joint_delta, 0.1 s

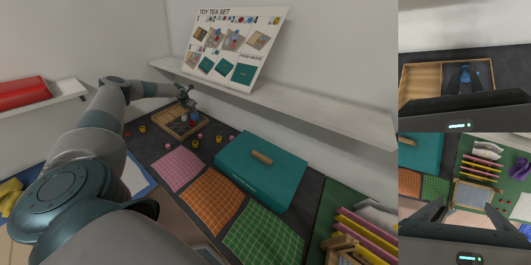R joints 140 62 -110 125 -57 98 -118, 410 -323 1147, 0 0 -100, 0 -100 0, 128. L joints 91 62 -112 70 -87 37 10, 764 599 837, 55 0 -84, 0 -100 0, 26. Torso joints 658. Base. Head 38 42. Camera 120 52 1390, 58 46 -67, 62 -79 0

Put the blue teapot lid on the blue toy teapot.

R501500500501500500500500 L514519495532480506520500 B500500500 E499500
